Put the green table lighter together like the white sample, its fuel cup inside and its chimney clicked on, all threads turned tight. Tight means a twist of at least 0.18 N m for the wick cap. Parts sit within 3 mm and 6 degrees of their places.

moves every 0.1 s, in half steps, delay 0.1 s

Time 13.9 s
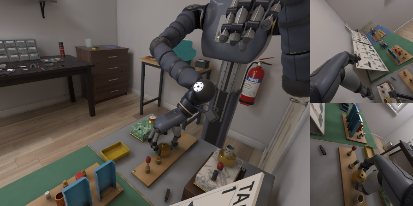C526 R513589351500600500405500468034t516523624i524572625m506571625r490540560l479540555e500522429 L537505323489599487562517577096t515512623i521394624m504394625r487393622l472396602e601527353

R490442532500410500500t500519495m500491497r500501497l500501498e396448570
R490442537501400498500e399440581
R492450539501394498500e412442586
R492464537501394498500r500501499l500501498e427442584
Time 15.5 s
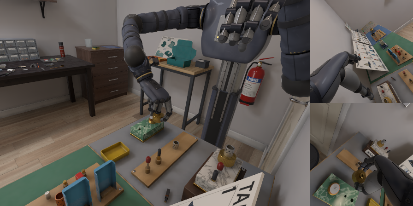C526 R506575374500600500587500450034t515523624i524572625m506572625r490542556l478542551e471503458 L536505324489598486562517577096t515512623i521394624m504394625r487393622l472396602e602527353

R491500535500394500500e529510446
R491500535500392500500e534500439
R491498535502392501500e536492438
R491500535501396503500e532486445
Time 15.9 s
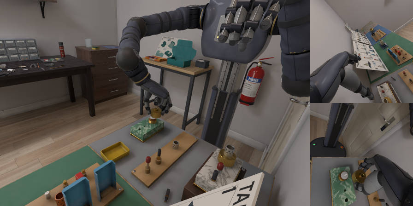C526 R504575382501600499596499528034t515523624i524572625m506572625r490542556l478542551e476506448 L536504323489599486562517577096t515512623i521394624m504394625r487393622l472396602e601527353

R490506532501406503500
R490508526501420503500
R492508518501442503500
R496506511501466503500
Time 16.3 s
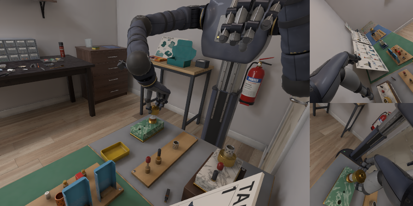C526 R503576388501600500559500581034t515523624i524572625m506572625r490542556l478542551e482504439 L537504323489599487562517577096t515512623i521394624m504394625r487393622l472396602e601527353

R498504506501484503500
R499500502
hold
hold
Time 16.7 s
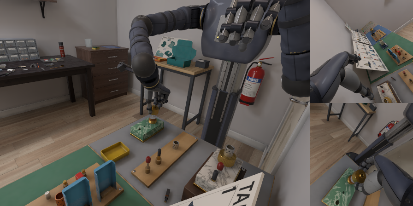C526 R502577389501600500549500587034t515523624i524572625m506572625r490542556l478542551e483504438 L536504323489599487562517577096t515512623i521394624m504394625r487393622l472396602e601527353

R499506497
R499512497
R499518497498500499500
R500520500
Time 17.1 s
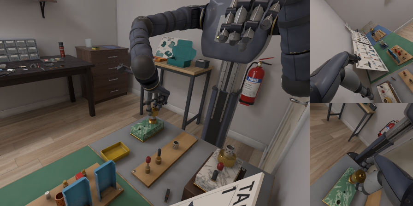C526 R502578389500600500550500587034t515523624i524572625m506572625r490542556l478542551e484505438 L536504324489599487562517577096t515512623i521394624m504394625r487393622l472396602e601527353

R502520501
R500518500
R500512500e503500497
R500506500
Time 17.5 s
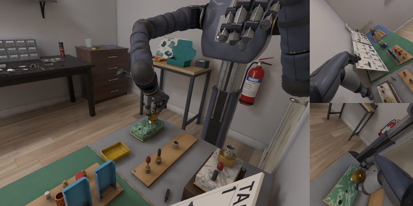C526 R502583389501600499550500587034t515523624i524572625m506572625r490542556l478542551e485508437 L536504324489599487562517577096t515512623i521394624m504394625r487393622l472396602e601527353

R500502500
hold
hold
hold
hold
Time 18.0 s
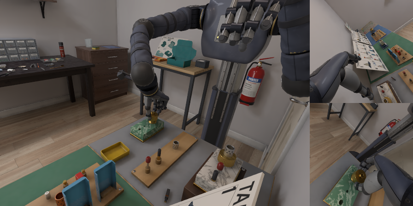C526 R502584389501600499550500587034t515523624i524572625m506572625r490542556l478542551e485508437 L536504324489599487562517577096t515512623i521394624m504394625r487393622l472396602e601527353

R500502500
R500504500499494502500
R502504501500480500500
R502502501500470500500
R502504501500468500500
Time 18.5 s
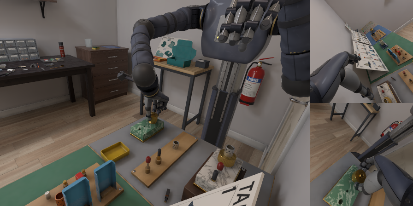C526 R502584389501600499544500590034t515523624i524572625m506572625r490542556l478542551e486508436 L536504324489599487562517577096t515512623i521394624m504394625r487393622l472396602e601527353

R500504500500468500500
R500504500500468500500
R500506500499476502500
R500508500
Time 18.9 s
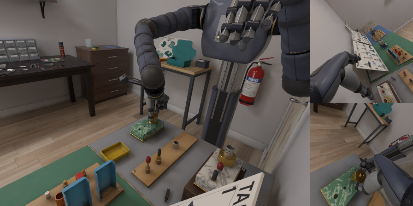C526 R502585389501600499520500598034t515523624i524572625m506571625r490542556l478542551e488507434 L537504324489598486562517577096t515512623i521394624m504394625r487393622l472396602e601527353

R500506500500498500500
hold
hold
R499500502502514501500t502520495i498490498m500490497r500501500e499498502
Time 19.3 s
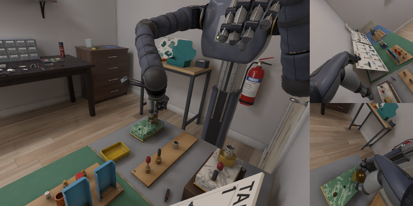C526 R502586389501600499515501599034t515523624i524572625m506572625r490542556l478542551e488508433 L536504324489598486562517577096t515512623i521394624m504394625r487393622l472396602e601527353

R501498503502530501500
R501498504500554500500
R501498503500578500500e475512532
R501500503500594500500
